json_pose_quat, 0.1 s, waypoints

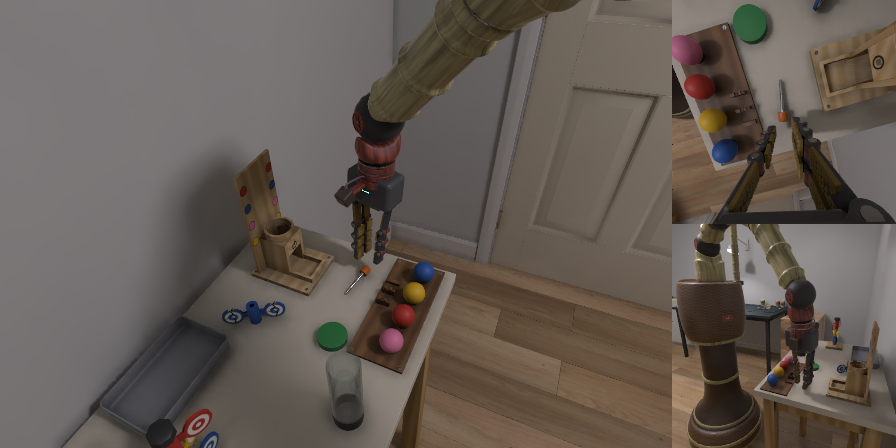R 768 -7 51, -1 9 -100, 98 22 1, 25. Camera 286 390 667, 63 -42 -66, -60 -80 -7
{"arm": {"position": [0.768, -0.007, 0.051], "rotation": [0.032, -0.625, -0.780, -0.032], "gripper": 0.025}}

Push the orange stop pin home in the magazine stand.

{"arm": {"position": [0.766, -0.001, 0.025], "rotation": [0.030, -0.626, -0.779, -0.031]}}
